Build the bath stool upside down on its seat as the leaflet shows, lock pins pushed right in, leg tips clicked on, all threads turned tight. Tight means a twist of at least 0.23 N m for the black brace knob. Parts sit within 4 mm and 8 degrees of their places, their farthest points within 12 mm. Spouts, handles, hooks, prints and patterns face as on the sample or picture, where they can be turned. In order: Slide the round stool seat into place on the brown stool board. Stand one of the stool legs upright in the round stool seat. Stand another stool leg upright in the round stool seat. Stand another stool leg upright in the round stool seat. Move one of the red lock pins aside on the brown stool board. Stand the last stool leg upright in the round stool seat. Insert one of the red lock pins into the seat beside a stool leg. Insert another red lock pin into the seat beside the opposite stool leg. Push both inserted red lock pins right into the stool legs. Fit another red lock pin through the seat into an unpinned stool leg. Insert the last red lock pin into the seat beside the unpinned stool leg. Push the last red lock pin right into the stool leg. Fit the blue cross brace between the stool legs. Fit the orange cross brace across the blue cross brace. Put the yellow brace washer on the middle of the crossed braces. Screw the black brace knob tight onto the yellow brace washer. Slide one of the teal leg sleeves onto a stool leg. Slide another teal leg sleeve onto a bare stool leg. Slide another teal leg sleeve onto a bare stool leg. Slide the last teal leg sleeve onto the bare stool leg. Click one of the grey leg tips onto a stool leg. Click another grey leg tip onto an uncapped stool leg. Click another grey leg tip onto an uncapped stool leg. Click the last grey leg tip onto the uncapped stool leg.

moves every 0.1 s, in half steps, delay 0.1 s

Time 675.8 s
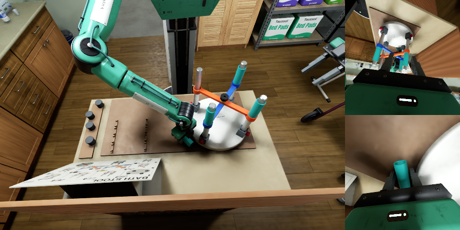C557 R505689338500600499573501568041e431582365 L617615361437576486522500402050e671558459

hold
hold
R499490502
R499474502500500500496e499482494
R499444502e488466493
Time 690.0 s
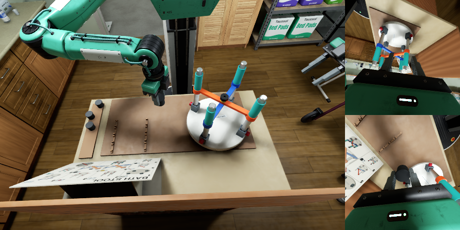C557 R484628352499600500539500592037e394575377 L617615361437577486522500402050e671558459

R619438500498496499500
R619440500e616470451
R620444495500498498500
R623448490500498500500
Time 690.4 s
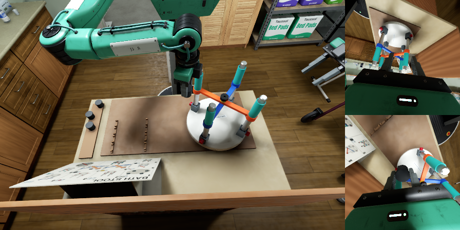C557 R511615352499600500537500593037e419571365 L617615361437577486522500402050e671558459

R624452486500496500500
R626456484500496498500
R624460478
R625464473498498499500
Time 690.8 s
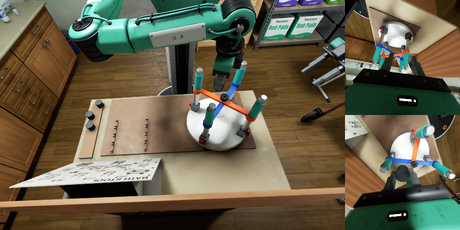C557 R538605349499600501535500594037e446565360 L617615361437577486522500402050e671558459

R623466472498496499500e636464516
R609476475e619466522
R585490479e594476524
R554508485500498498500
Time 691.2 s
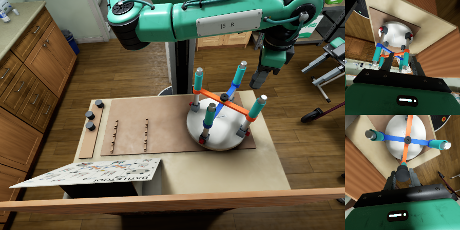C557 R564599343499600501533500594037e473558362 L617614361437576486522500402050e671557459

R525520492
R503524497
R496514499
hold
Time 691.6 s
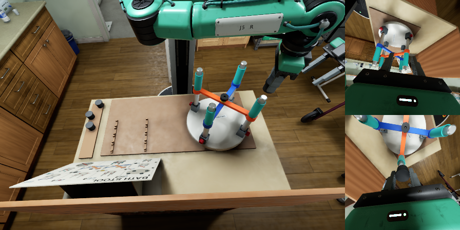C557 R572602341500600501532500595037e481558365 L617615361437577486522500402050e671558459

hold
hold
hold
hold
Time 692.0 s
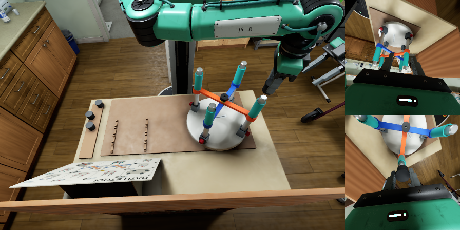C557 R572603341500600500532500595037e481559365 L617615361437576486522500402050e671558459

hold
hold
R497498503
R495498503
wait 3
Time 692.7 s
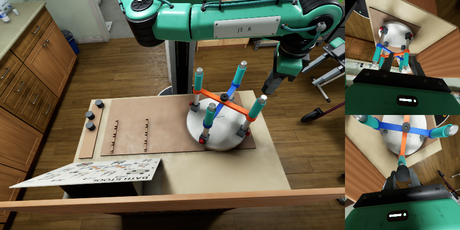C557 R571603341500600500532500595037e481559365 L617615361437576486522500402050e671558459

R497506503498500500500
R498516500
R498524499
R498526499498500500500
R498526500
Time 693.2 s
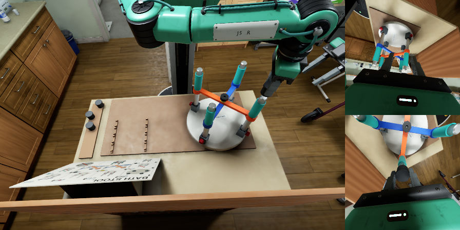C557 R571606341499600500532500595037e481560365 L617615361437576486522500402050e671558459

R499524502
R499520502
R499518502
R497520503
